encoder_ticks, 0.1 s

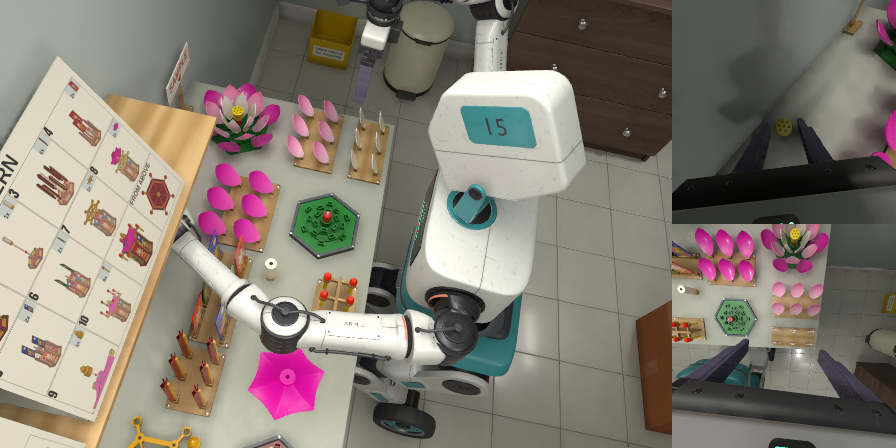R joints 161 44 -124 93 -42 110 -138, 350 -267 331, 0 0 -100, 0 -100 0, 128. L joints 91 18 -100 46 -73 47 -16, 747 91 28, 47 -39 -79, -64 -77 0, 50. Torso joints 211. Base. Camera 286 651 1265, 3 -49 -87, -96 -27 12
3885,2548,640,3105,1571,3294,482,128,3089,2247,909,2573,1221,2583,1868,50,211,0,0,2048

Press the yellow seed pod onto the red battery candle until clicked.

3885,2548,640,3105,1571,3294,482,128,3083,2237,912,2557,1223,2583,1860,10,211,0,0,2048
